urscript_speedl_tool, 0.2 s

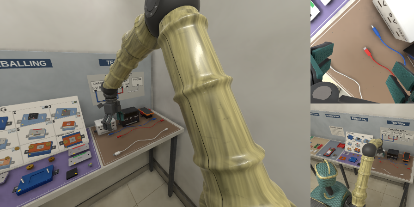R -248 370 604, 0 100 -2, 32 2 95, 112. Base. Camera 475, 0 36 93, 100 0 0

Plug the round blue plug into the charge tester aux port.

speedl(in_tool([-0.008, 0.029, 0.006, -0.04, 0.01, -0.03]), a=5)
rq_move(0)
set_base([0.000, 0.000, 0.00])
